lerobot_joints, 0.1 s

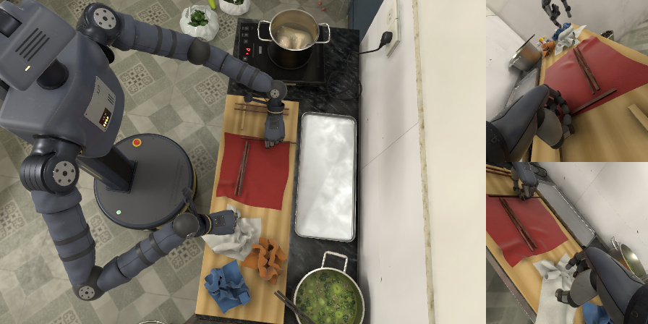R joints 24 53 -33 116 45 -66 21, 502 -237 852, 0 0 -100, 93 38 0, 28, tips 15 16 124, 15 77 125, 7 43 74, -10 41 66, -22 39 60. L joints 51 19 -48 50 87 -68 -75, 617 110 759, 1 -9 -100, -11 99 -9, 0, tips 18 -37 106, 20 -53 108, 7 -44 69, -10 -41 62, -21 -39 55. Torso joints 681. Base. Camera 577 -389 2007, -4 30 -95, 99 14 1
{"right_j1.pos": 23.8, "right_j2.pos": 52.6, "right_j3.pos": -33.0, "right_j4.pos": 116.4, "right_j5.pos": 45.3, "right_j6.pos": -66.3, "right_j7.pos": 20.8, "right_grip.pos": 30, "right_thumb_x.pos": 15.0, "right_thumb_y.pos": 16.4, "right_thumb_z.pos": 124.2, "right_index_x.pos": 14.7, "right_index_y.pos": 76.7, "right_index_z.pos": 125.3, "right_middle_x.pos": 6.6, "right_middle_y.pos": 43.1, "right_middle_z.pos": 74.0, "right_ring_x.pos": -9.6, "right_ring_y.pos": 40.5, "right_ring_z.pos": 65.9, "right_little_x.pos": -21.7, "right_little_y.pos": 38.7, "right_little_z.pos": 59.6, "left_j1.pos": 50.8, "left_j2.pos": 19.2, "left_j3.pos": -48.1, "left_j4.pos": 49.9, "left_j5.pos": 86.6, "left_j6.pos": -68.3, "left_j7.pos": -74.8, "left_grip.pos": 0, "left_thumb_x.pos": 17.6, "left_thumb_y.pos": -36.5, "left_thumb_z.pos": 105.8, "left_index_x.pos": 19.8, "left_index_y.pos": -53.2, "left_index_z.pos": 107.7, "left_middle_x.pos": 6.7, "left_middle_y.pos": -44.0, "left_middle_z.pos": 68.6, "left_ring_x.pos": -10.0, "left_ring_y.pos": -40.5, "left_ring_z.pos": 61.5, "left_little_x.pos": -21.2, "left_little_y.pos": -39.4, "left_little_z.pos": 55.5, "t1.pos": 680.7, "forward.pos": 0.0, "left.pos": 0.0, "turn_left.pos": 0.0}

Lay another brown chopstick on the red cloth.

{"right_j1.pos": 23.8, "right_j2.pos": 52.6, "right_j3.pos": -33.0, "right_j4.pos": 116.3, "right_j5.pos": 45.3, "right_j6.pos": -66.3, "right_j7.pos": 20.8, "right_grip.pos": 29, "right_thumb_x.pos": 15.2, "right_thumb_y.pos": 16.2, "right_thumb_z.pos": 124.2, "right_index_x.pos": 15.4, "right_index_y.pos": 77.1, "right_index_z.pos": 125.3, "right_middle_x.pos": 6.6, "right_middle_y.pos": 43.4, "right_middle_z.pos": 73.9, "right_ring_x.pos": -9.6, "right_ring_y.pos": 40.6, "right_ring_z.pos": 65.4, "right_little_x.pos": -21.3, "right_little_y.pos": 39.1, "right_little_z.pos": 58.7, "left_j1.pos": 50.8, "left_j2.pos": 19.3, "left_j3.pos": -48.1, "left_j4.pos": 50.1, "left_j5.pos": 86.6, "left_j6.pos": -68.4, "left_j7.pos": -74.6, "left_grip.pos": 0, "left_thumb_x.pos": 18.1, "left_thumb_y.pos": -40.1, "left_thumb_z.pos": 104.2, "left_index_x.pos": 20.2, "left_index_y.pos": -49.4, "left_index_z.pos": 105.7, "left_middle_x.pos": 6.7, "left_middle_y.pos": -44.0, "left_middle_z.pos": 66.2, "left_ring_x.pos": -10.0, "left_ring_y.pos": -41.0, "left_ring_z.pos": 58.9, "left_little_x.pos": -21.1, "left_little_y.pos": -39.9, "left_little_z.pos": 53.7, "t1.pos": 680.7, "forward.pos": -0.1, "left.pos": 0.0, "turn_left.pos": 0.0}
